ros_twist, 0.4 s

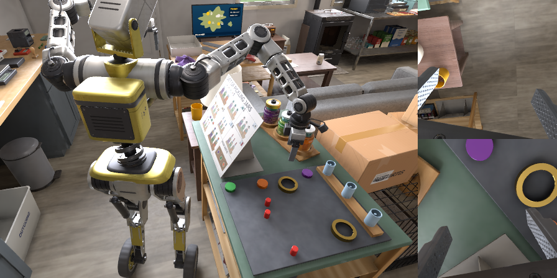R 102 -591 901, 0 0 -100, -99 10 0, 88. L 478 86 1156, 0 0 -100, 0 100 0, 110. Base. Camera -659 -343 1530, 78 8 -62, 11 -99 1

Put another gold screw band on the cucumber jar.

right_twist: {linear: {x: -0.177, y: -0.010, z: -0.115}, angular: {x: 0.00, y: 0.00, z: 1.10}}
right_gripper: {position: 0.088}
left_twist: {linear: {x: 0.000, y: 0.000, z: 0.000}, angular: {x: 0.00, y: 0.00, z: 0.00}}
left_gripper: {position: 0.110}
cmd_vel: {linear: {x: 0.000, y: 0.000}, angular: {z: 0.000}}
